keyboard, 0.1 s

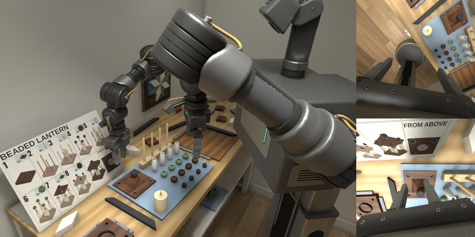R -222 650 860, 0 100 1, 38 -1 93, 39. L 58 446 677, 0 100 0, -12 0 99, 110. Base. Camera 779, 1 47 88, 100 -3 0

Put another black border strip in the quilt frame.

R> d3 f7 s25 e2
